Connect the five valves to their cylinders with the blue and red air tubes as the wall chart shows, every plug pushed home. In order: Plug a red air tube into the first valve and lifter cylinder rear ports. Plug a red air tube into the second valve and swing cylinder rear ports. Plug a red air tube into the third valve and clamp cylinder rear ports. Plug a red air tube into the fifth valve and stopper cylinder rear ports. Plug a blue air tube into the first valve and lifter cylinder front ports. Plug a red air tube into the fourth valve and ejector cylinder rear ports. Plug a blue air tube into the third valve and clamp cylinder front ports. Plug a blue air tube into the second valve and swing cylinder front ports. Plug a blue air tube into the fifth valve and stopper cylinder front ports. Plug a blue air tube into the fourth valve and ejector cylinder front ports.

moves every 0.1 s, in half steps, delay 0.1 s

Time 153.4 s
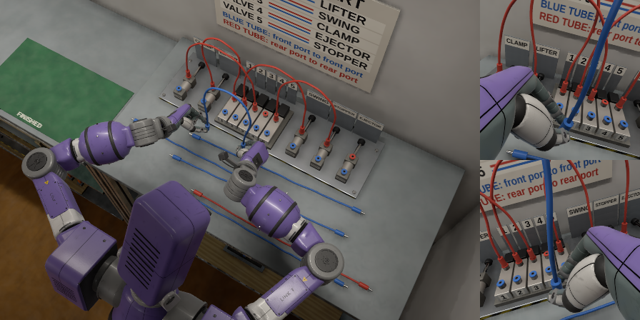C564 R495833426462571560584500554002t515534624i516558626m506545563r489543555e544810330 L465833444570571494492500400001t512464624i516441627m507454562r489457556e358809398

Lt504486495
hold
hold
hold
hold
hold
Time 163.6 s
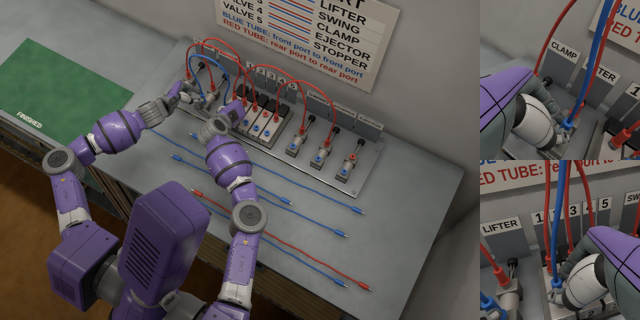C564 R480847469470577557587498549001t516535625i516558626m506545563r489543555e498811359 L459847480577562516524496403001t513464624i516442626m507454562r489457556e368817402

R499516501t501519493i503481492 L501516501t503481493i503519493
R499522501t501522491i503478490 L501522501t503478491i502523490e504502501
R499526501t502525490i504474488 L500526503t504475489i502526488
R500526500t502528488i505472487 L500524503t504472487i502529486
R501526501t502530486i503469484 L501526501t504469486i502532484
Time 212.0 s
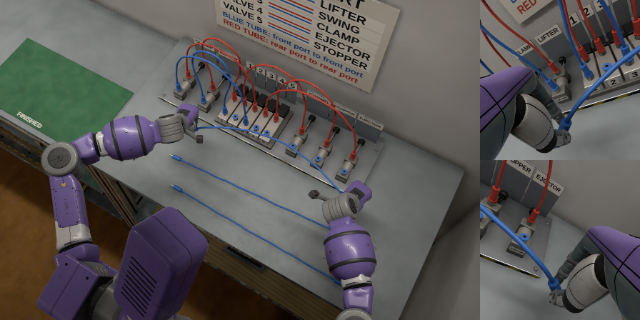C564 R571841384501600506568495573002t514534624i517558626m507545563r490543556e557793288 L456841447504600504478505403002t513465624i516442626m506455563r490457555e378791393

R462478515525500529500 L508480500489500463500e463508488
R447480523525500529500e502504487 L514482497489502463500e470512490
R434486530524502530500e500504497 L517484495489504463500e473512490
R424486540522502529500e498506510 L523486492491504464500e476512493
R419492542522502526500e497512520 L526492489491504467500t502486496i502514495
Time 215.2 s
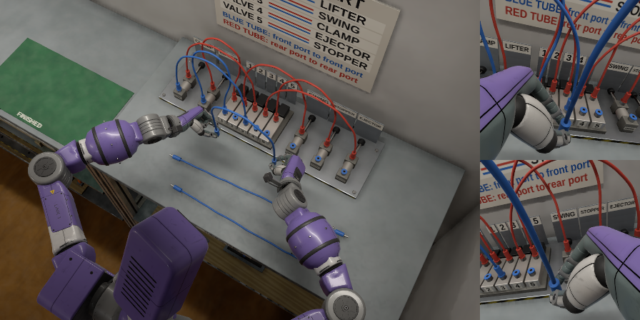C564 R519833413452571552573500569002t513534624i516558626m507545563r490543556e553803301 L474833440569571483475500403002t513466624i516442626m506455563r490457555e367800390

R511504520499512501500 L508508514499472501500
R512506521497514500500 L510510519499466501500
R515506521497516500500 L512510519500464500500
R515506521500516500500 L512508519500464500500
R515506521500516500500 L514508520500464500500t502486496
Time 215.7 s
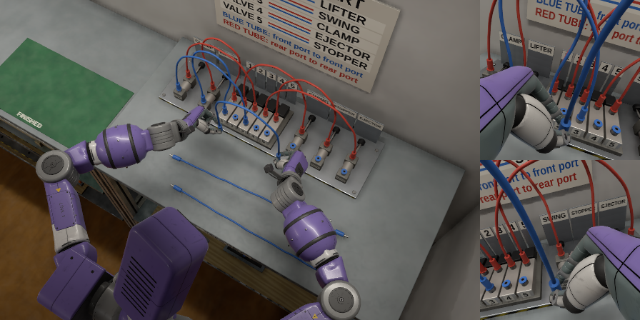C564 R522835418457571555580502560002t513534624i516558626m507545563r490543556e551803305 L476836445570571501503499400002t513466624i516442626m506455563r490457555e371801392

R514504523499514501500 L512508521499464501500t502487496i502512496e541500513
R515504524497514500500e487494524 L511510520499464501500t502484495i502514495e544498511
R514504523497514500500 L512508519499464501500t502486496i502513496e548500512
R515504521500516500500 L512508519499464501500e549502511
R515508521499516501500 L515510519499464501500e561504511
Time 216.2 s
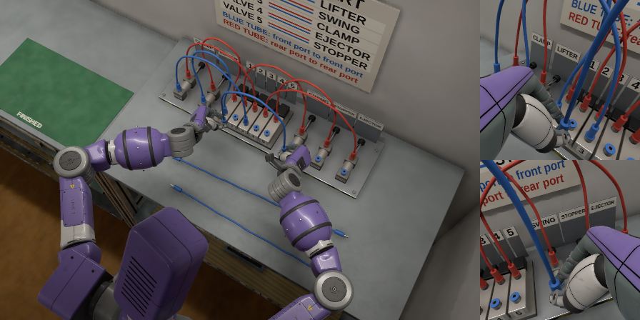C564 R526836424464572559587503549002t513534624i516558626m507545563r490543556e547803311 L479838451566572522534498406002t513465624i516442626m506455563r490457555e382801395

R515506524499516501500 L515508519500464500500e558502508
R515506524497516500500 L517508520501464501500
R514508523497514500500 L517508520500464503500t502488496
R514506523499514499500 L517506520499464501500t503485495i503516494
R515508521500516500500 L515506519499464501500t503488496i502513495
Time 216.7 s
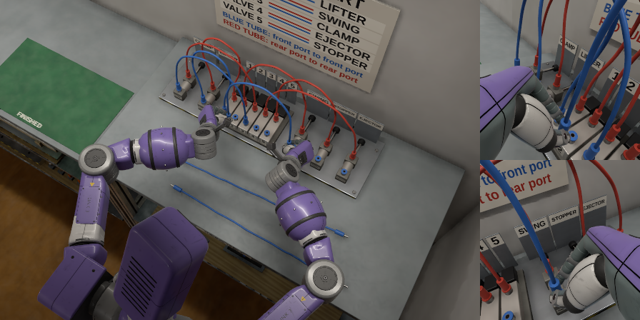C564 R531838430472573563593504536002t513534624i516558626m507545563r490543556e543804318 L482840457555572542562498422002t512465624i516442626m506455563r490457555e398802397

R512512521499516501500 L515508519499464501500
R512514519499514501500 L518510519500466500500i502512496
R510520516499510499500 L515512519500474500500t503485495i503515495
R507522510499508499500 L512512516501482501500t502487496i502512496
R503520506 L508512511501490501500
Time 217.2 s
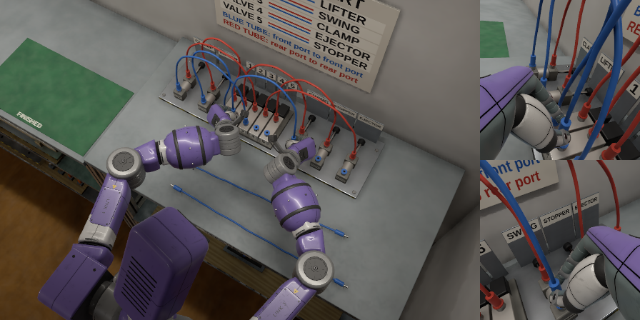C564 R534842435479574564597505525002t513534624i516558626m507545563r490543556e537806324 L486842462541573554581497442001t513465624i517442626m506455563r490457555e416805395

R501516501 L504512507
R501510501
hold
L500500500
hold
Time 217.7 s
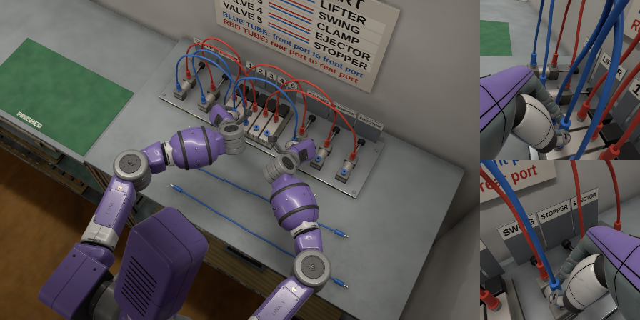C564 R535845436480574565597505524002t513534624i516558626m507545563r490543556e536807325 L487844464539573556583498444002t513465624i516442626m506455563r490457555e420806394

Rt503513496
hold
hold
R500502500501500501500 L500506500e500496500
R500506500 L501510499503500500500
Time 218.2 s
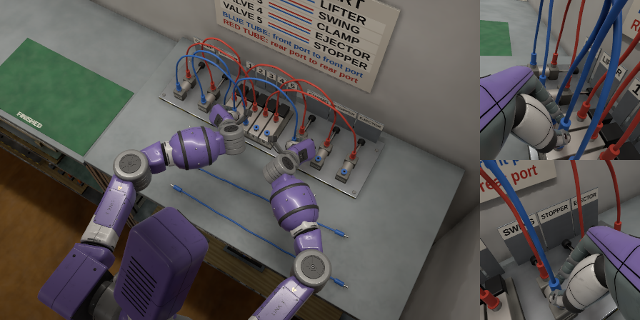C564 R534844436480574565597505524002t513534624i516558626m507545563r490543556e536807325 L487844464539573556583498444002t513465624i516442626m506455563r490457555e420806394

R500508500 L501508499
R500508500 L500508500
R500510500e499500501 L500508500
R500510500e499500501 L500510500
R500506500e500498500 L500508500
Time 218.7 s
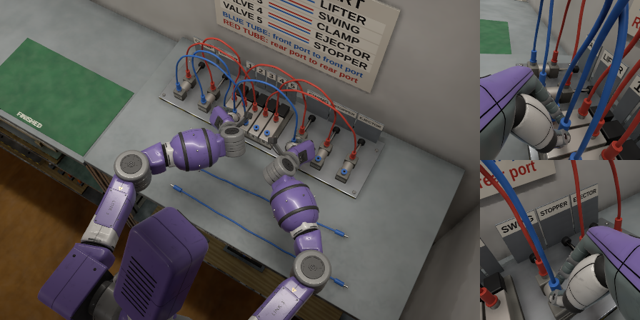C564 R535847436480573565597505524002t513534624i516558626m507545563r490543556e536808325 L487847464539572557583499444002t513465624i516442626m506455563r490457555e420806394

hold
Lt503486496i502514496
Lt503484494i503516494
Lt503482494i503519493
Lt503480492i503521491
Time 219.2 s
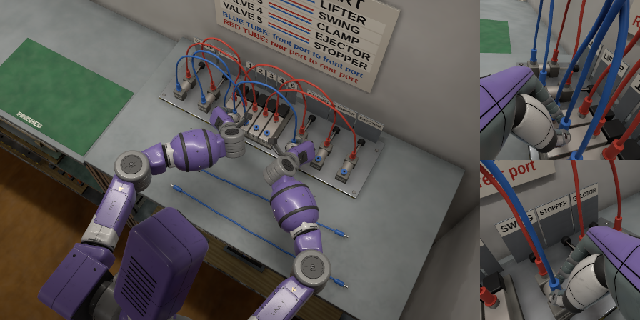C564 R534847436480573565597505524002t513534624i516558626m507545563r490543556e536808325 L487847464539572557583499444001t513465624i516442626m506455563r490457555e420807394

Lt503485495i502516494
Lt503484495
Rt501516494i502486495 Lt504479492i504521492
R499508501t502517494i503484495 L501508501i504520492
R499516501t502517494i503484494 L501514501t503483494i502517494
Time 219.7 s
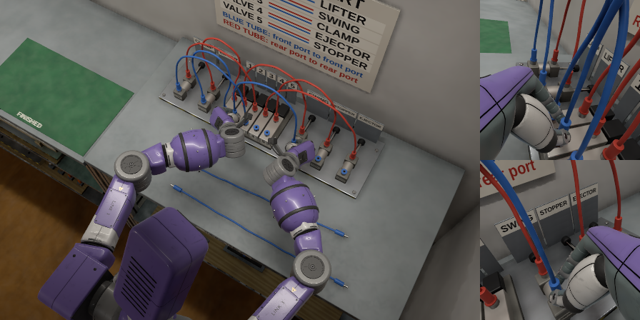C564 R534847436480573565597505524001t513535624i516558626m507545563r490543556e536808325 L487847464539572557583499444001t513465624i518442626m506455563r490457555e420807394

R499522501t502519493i503481493 L500520503501500501500t503481493i500519492
R499524501t503522491i503477490 L500524503t503478492i500523490
R499526501t504525490i504475489 L501526501t504475490i504526488
R500528500t504528487i505472486 L501528501t504472488i505529486
R500526503t504531485i506468484 Lt503469485i503532483
